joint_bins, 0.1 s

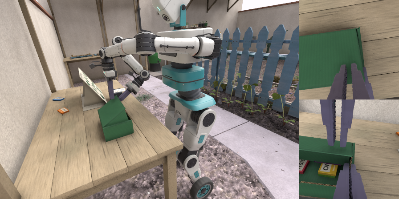R joints 99 16 -139 130 -164 88 -40, 467 -115 109, 83 0 -55, -1 -100 -1, 2. L joints 99 -7 -103 63 -79 80 -111, 497 -84 169, 6 0 -100, 0 -100 0, 11. Torso joints 380. Base. Camera 616 808 510, -35 -85 -40, -91 41 -8

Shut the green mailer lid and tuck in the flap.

128 128 128 128 128 128 128 0 128 129 128 129 128 128 128 28 128 128 128 128
